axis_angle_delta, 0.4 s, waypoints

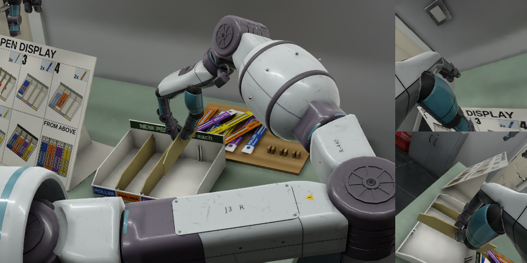R 579 -362 142, 2 7 -100, 29 95 7, 0, tips 22 47 152, 30 65 155, 6 66 154. L 783 6 321, 0 0 -100, -100 0 0, 119, tips 22 14 152, 30 -130 154, 6 -130 154. Base. Camera -589 -543 852, 85 10 -52, 9 -99 -5

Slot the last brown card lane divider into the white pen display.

right position: 0.3 0.0 -3.7; rotation: 0.69 0.55 -0.48 1.4; thumb: 0.2 1.6 -0.5; index: -0.1 -1.0 -0.4; middle: 0.0 -0.5 -0.2
left position: 0.0 0.0 0.0
base: 0.0 0.0 0.0
